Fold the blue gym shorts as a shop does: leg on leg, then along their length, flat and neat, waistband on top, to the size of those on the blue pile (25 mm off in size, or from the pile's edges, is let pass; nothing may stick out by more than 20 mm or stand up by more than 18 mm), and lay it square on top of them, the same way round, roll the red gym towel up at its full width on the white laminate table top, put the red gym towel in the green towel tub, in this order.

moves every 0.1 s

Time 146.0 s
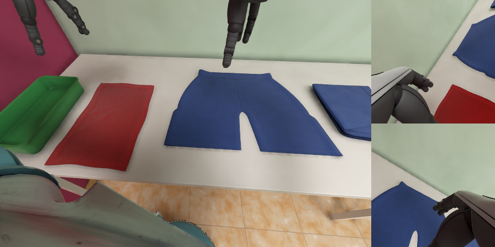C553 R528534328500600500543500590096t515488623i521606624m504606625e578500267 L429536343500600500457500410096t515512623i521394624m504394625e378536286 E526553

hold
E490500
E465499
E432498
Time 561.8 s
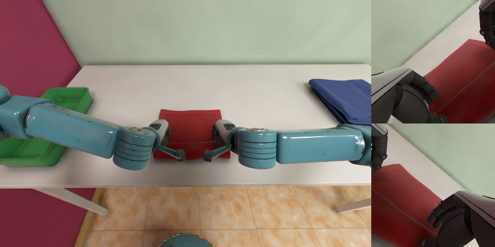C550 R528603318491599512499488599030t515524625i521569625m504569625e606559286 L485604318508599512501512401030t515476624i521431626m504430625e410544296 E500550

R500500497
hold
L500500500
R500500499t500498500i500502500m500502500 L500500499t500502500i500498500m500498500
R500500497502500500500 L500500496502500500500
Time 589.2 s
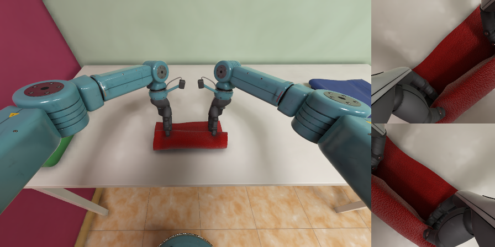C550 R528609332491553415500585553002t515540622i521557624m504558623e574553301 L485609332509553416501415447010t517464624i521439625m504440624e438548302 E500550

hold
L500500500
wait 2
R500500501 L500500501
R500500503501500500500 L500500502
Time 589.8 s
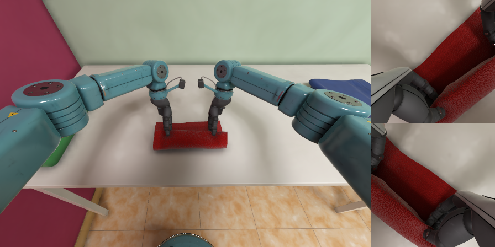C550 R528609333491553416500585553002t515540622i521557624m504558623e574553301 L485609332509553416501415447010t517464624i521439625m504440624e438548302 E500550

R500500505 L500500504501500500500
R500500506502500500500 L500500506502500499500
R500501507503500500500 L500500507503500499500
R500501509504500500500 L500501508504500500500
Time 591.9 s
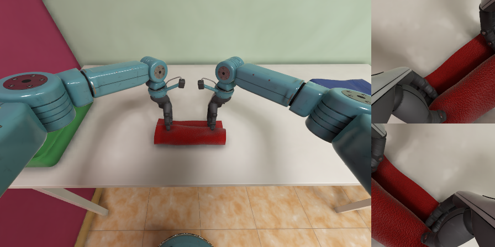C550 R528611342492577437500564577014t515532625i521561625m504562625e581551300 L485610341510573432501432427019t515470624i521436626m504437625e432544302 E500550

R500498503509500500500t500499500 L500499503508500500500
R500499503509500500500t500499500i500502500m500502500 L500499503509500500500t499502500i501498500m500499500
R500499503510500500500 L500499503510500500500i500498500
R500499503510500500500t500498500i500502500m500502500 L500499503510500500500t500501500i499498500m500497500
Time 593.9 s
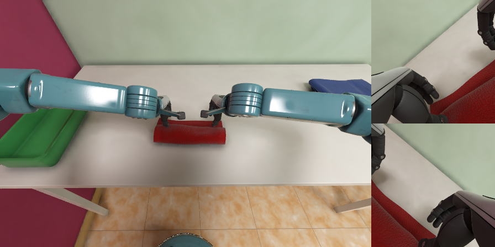C550 R528599342491599506500494600033t515523624i522571625m504571625e602548291 L485599341508599507501507400033t515477624i521429626m504429625e411535297 E500550

R500497491507500500500 L500497491507500500500
hold
hold
hold
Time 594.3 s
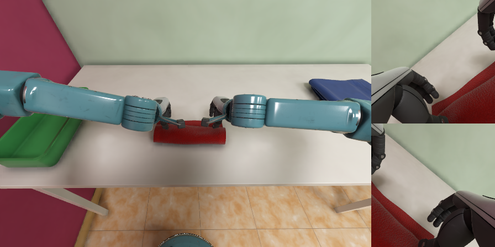C550 R528598339491599514500486599035t515522624i522572625m504572625e604549290 L485598338509598515501515401036t515479624i521428626m504427625e411534297 E500550

R500501493501500500500t500498500i500502500m500501500 L500501494501500500500t500501500i500498500m500499500
R500502486503500500500t500497500m500502500 L500502489503500500500t500502500
R500503483503500500500t500496500i500504500m500503500 L500503487503500500500t500504500i500496500m500497500
R500503484503500500500t500498500i500502500m500502500 L500503488503500500500t500502500i500498500m500498500
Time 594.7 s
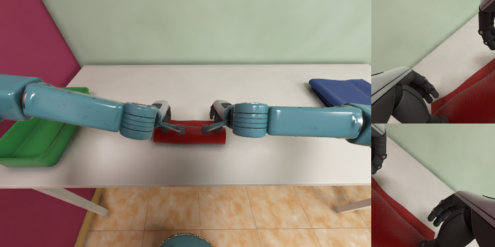C550 R528598335491598518500482598040t515520624i522574626m504574625e605551289 L485599335509598518501518402040t515480624i521426626m504426625e410536297 E500550

R500504486503499500500t501496500i500504500m500504500 L500503489503500500500t500504500i500496500m500496500
R500504487503499500500t501498500i500502500m500502500 L500503489503500500500t501502500i500499500m500498500
R500504488503500500500t500495500i500505500m500505500e501502498 L500504491503500500500t501505500i500496500m500495500
R500504490504500500500t500498500i499502500m500502500 L501504492503500500500t500502500i500499500m500499500
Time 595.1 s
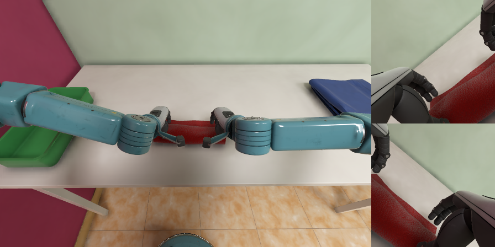C550 R528600329491597522499478598047t515516624i522578626m504578626e605553288 L485600330509597523501523403047t515484624i521423626m504422625e410538297 E500550

R500504493504500500500t500495500i499505500m500505500 L501504494504500500500t500505500i500495500m500495500
R500505495503500500500t500498500i500502500m500502500 L500505496504500501500t500502500i500498500m501499500
R500505498504500500500t500496500i500503500m500503500 L500506498504500501500t500504500i500496500m501496500e504503502
R500505499505500500500 L500506499505500500500t500502500m500498500
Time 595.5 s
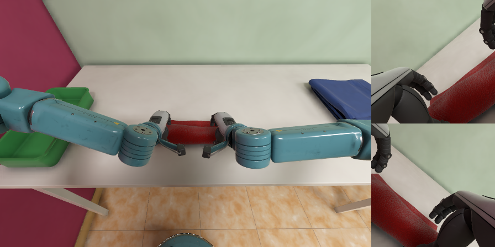C550 R528602327491596528499472596054t515512624i521582626m504582626e606555287 L485602329508596528501528404054t515488625i522419626m504419625e412540297 E500550

R501506499506500500500t500497500i500502500m500502500 L500505499506500500500t500503500i500497500m500497500
R500507499506500500500i500502500m500502500 L500506499506500500500
R500507499506500500500t500498500 L500507499506500500500t500502500i500498500m500498500
R500507499506500500500t500498500i500502500m500502500 L500508499506500500500t500502500m500498500
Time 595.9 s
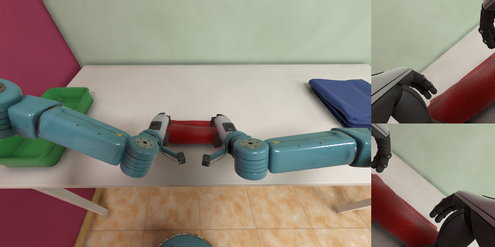C550 R528605327491593536499464593059t515510624i521584626m504584625e605559286 L485605329508593536501536407059t515490625i522416626m504416625e413544297 E500550

R500508499506500500500 L500508499506500500500
R500508499506500500500t500498500i500502500m500502500 L500508499506500500500t500502500i499498500
R500509499506500500500 L500508499506500500500m500499500
R500509499506500500500 L500509499506500500500t500502500m500499500
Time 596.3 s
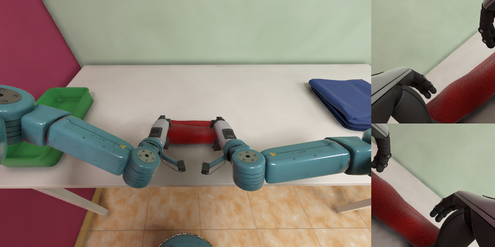C550 R528607327491590543499457590063t515508624i521586626m504586625e605563285 L485607329508590544501544410063t515492625i521414626m504414625e415548297 E500550

R500510498506500500500i500501500m500501500 L500510499506500500500t500501500m500499500e507508501
R500508499506500500500 L500509499506500500500m500499500
R500506499 L500505499
Re498499502
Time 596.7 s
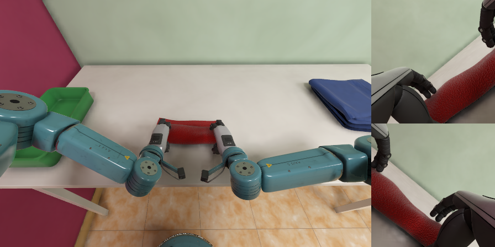C550 R528611327491586551499449586065t515507624i521587626m504587625e604566283 L485611329508585551501551414065t515493625i521414626m504413625e417552297 E500550

hold
hold
R500501501499500500500t500501500i500498500m500498500 L500502501498500500500t500499500i500501500m500502500
R500502502498500500500t500504500m500499500 L500503502497500500500t500497500m500501500
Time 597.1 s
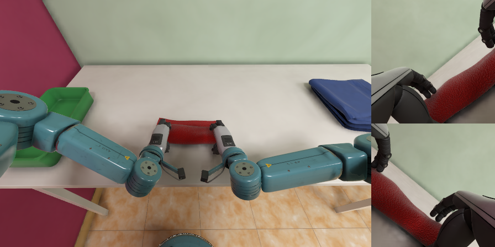C550 R528611327491586550499450586064t515508624i521586626m504587625e604565284 L485611328508586550501550414064t515492625i521414626m504414625e417552297 E500550

R500503503497500500500t501509500i500495500m500497500 L500503503497500500500t501492500i500504500m500503500
R500503504496500500500t501511500i500494500m500496500 L499503504496500500500t501490500i500506500m500504500
R500502503496500500500t501514498i500491499m500494499 L499503504496500500500t501486498i500510499m500506499
R500502502496500500500t500510499i500492499m500493499 L500502503496500500500t500490499m500506499
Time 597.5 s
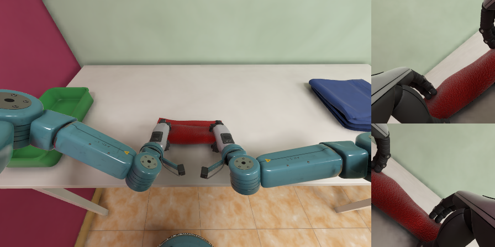C550 R528612328491589546499454589046t516519624i521579625m504582625e604565284 L485612329508589545501545411048t516482624i521420626m504418625e416551297 E500550

R500502503497500500500t499495500i501500500m500497500 L500502503497500500500t500491498i500508499m500508499
R500501503497500500500t499494501i500501501 L500502503497500500500t499506501i501500501m500501501
R500501502500500500500m500498501 L500501502500500500500t499503501i501500501
R500501502503500500500t500501500i500497500 L500501501503500500500t500498500i500503500m500501500
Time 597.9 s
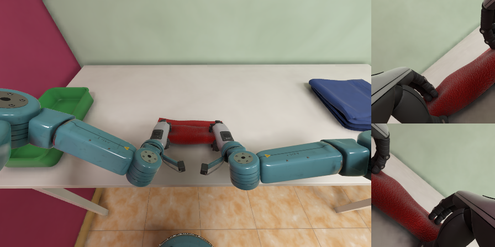C550 R528613329491590543499457590046t515517624i521578626m504579625e604564285 L485613331508590543501543410041t515480624i521425626m504422625e415550297 E500550

R500502501505500500500t500503500m500499500 L500502501505500500500t500492499i500506499
R500502501505500500500t501510499i500493499m500497499 L500502502505500500500t500491499i500506499m500503500
R500502502505500500500t501515497i499491498m500495498 L500502502505500500500t501489498i500508499m500505500
R500502502505500500500t501515497i499490498m500494499 L500502502505500500500t501490498i500508499
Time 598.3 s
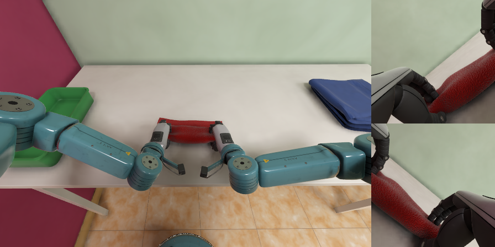C550 R528613330491587549499451587032t516526623i521571625m504575625e604566284 L485613331508587549501549413027t516470623i521431625m504426625e416552297 E500550

R500502502505500500500t500511498i500492499m500494500 L500502502505500500500t501491498i500508498m500505499e505502501
R500501502505500500500t500507499m500495500 L500502502505500500500t500493498i500506498m500505499
R500501502505500500500t500506499i500494499m500496499 L500501502505500500500t500495499i500505499
R500502502505500500500t500507499i500493499m500495499 L500502501504500500500t500496499i500505499m500504499
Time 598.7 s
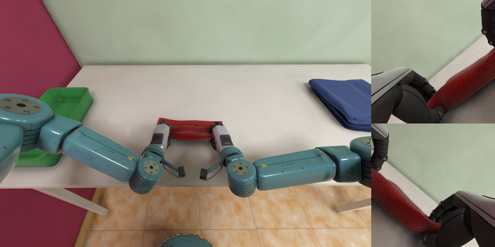C550 R528614331491583555499445583017t517535622i521565624m504570624e603568283 L485614332508583556501556417014t517462621i521437624m504431624e418554297 E500550

R500502502505500500500 L500502502505500500500t500495499
R500501502505500500500t500506498i500493498m500496499e497502501 L500502502505500500500i499506499m500503500e500510497
R500501502505500500500t500507498i499492498m500495499e497502501 L500502502505500500500t500495499m500503500e498512496
R500501502505500500500e497503500 L500501502504500500500t500495499i500506499m500503500e498511496
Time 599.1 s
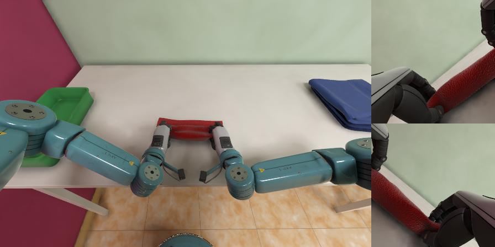C550 R528614332491579560499439579014t517537622i521564625m504567624e602569283 L485614333508579561501561421011t517461621i521438624m504433624e418557296 E500550

L500501502503500500500t500494498i500507498m500503499
Ri500491497 Lm500503499
Rt499507498m500496499 Lt499493498
Ri500491498 Li500507498m500503500
hold
Li500508498
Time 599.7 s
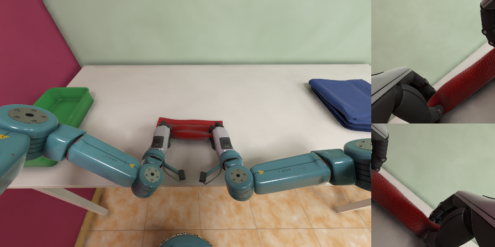C550 R528614332491577563499436577012t517537622i521563625m504566625e602569283 L485614334508577563501564423008t517460622i521439625m504436624e418559296 E500550

Rt500508498i500491497m500496499 Lm500503499
Lt499493498
Li499508498
Rm500495499
Lt500492497m500503499
R501500501498500500500i500490497 L499499501497500500500i500509497
R501499502495500500500t499509497 L499498502494500500500
R500496502491500500500 L499496502491500501500
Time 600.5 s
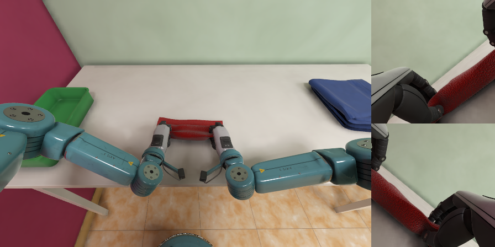C550 R528614332491579561499439579012t517537622i521563625m504565625e602568284 L485614334509579560501560420007t517460622i521440625m504437624e417558296 E500550

R500495502488501500500 L500494501488500500500
R500494501485500499500 L500493501485500500500
R500493501483500499500e503481507 L499492501483500500500e492479502
R500493501482500500500m500496498e503480508 L500492501482500500500m500502500
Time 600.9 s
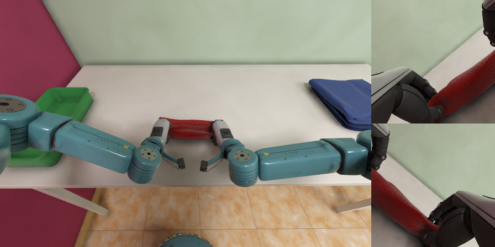C550 R528612332492590543499457590012t517536623i522562625m504564625e604563286 L485611333508590543501543410006t517460622i521440625m504438624e413551296 E500550

R500493501482500500500e502481507 L500492500482500500500
R500494500482500500500e502483506 L500493499482500500500
R500494499482500500500e500483505 L500493499482500500500t500491497m500502500
R500495498482500500500e499485505 L500494499482500500500
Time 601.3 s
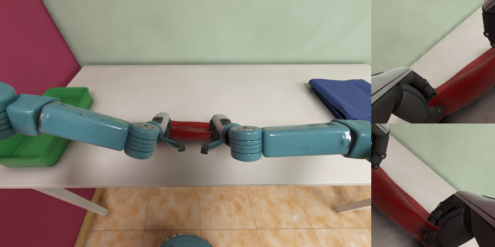C550 R528609331492598518499482598011t517536623i522561624m504563624e604555288 L485609332508598518501518402006t517461622i521441624m504439624e411543297 E500550

R500496499482500500500i499492498e498486506 L500495499482500500500t500490497
R500497499482500500500e497488506 L499496499482500500500i499508498
R500497500482500500500 L500496499482500500500
R500497499482500500500t500512496m501497499 L500496499482500500500t500489496m500502499
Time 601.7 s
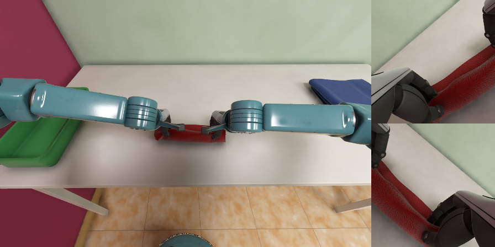C550 R528608330492600496499504600011t516536623i521561625m504563624e603550290 L485607331508600495500495400005t517461623i521442625m504439624e411538297 E500550

R501498499482500500500 L500498498482500500500i500509497m500503499
R500499499482501500500 L500498499482499500500
R500499499482501500500 L500498499482500500500
R500500499482500500500 L500499499482500500500t500488496
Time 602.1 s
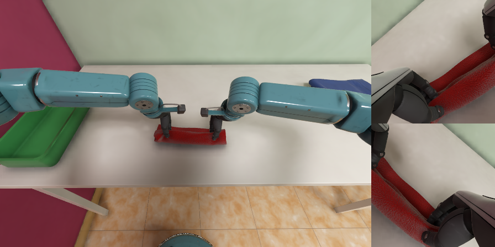C550 R528607328492594467500533594011t516536623i521560625m505563624e600548293 L485605329509594466501466406005t516461623i521443625m504440624e413536298 E500550

R500500499482500500500 L500501498482500500500
R500501498482500500500m500497499 L500501498482500500500
R500501498482500500500e486498507 L499501498482500500500
R500501499482500500500i500492497 L500501498482500500500m500502500
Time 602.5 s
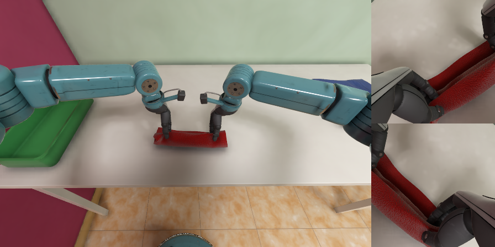C550 R528607327492584446500554584010t516536623i521560625m505562624e595548296 L485605328509583445501445416005t516461624i521443625m504440623e417539299 E500550

R500501500482500500500 L500501498482500500500
R500503500482500500500 L500503499483500500500
R500503501483500500500i499493498 L500503501483500500500t501487495i499508497
R500503501484500500500 L500503501484500500500
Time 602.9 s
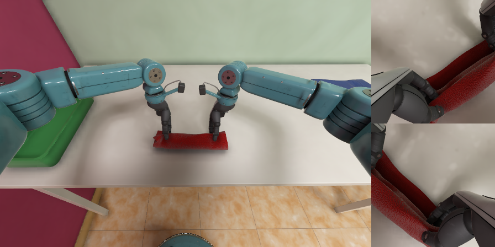C550 R528607326491564424500576564010t516536623i521559624m505562624e587550299 L485606327509564424500423436004t516461624i521443624m504441624e425543301 E500550

R500503501486500500500 L500504501486500500500
R500503501490500500500 L500504500490500500500
R500502500493500500500 L500503500493500500500
hold
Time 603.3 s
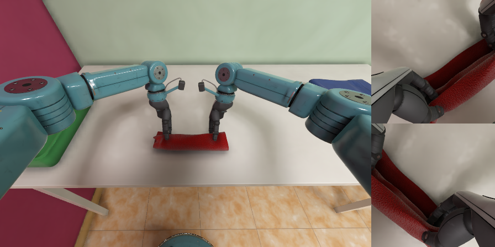C550 R528607326491551414500586551010t516536623i521559624m505562624e580552300 L485606326509551414500414449004t516461624i521443624m504441624e432546302 E500550

hold
hold
R501501503501499500500 L499502502501499501500
R501503505503499499500 L499503504503499501500
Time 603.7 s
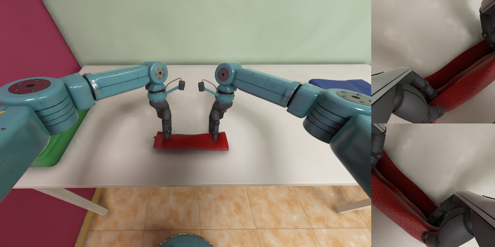C550 R528608327492551415499586551010t516536623i521559624m505562624e579552301 L485607327509551414501414449004t516461624i521443624m504441624e433547302 E500550

R500503505504500499500 L500504505504500500500e498496501
R500503505505500500500 L500503505505500500500
R500503505506500500500 L500503504506500500500
R500502504507500500500 L500503504507500500500
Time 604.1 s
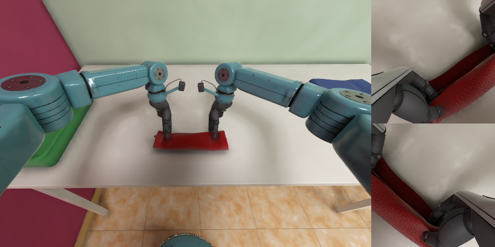C550 R528609329492558419500581558010t516536623i521560625m505562624e580551300 L485608329509558419501418442004t516461624i521443624m504441624e431545302 E500550

R500502503507500500500m500497499 L500504504507500500500
R500502503506500500500 L500503505507500500500
R501501503504500500500
R500500501
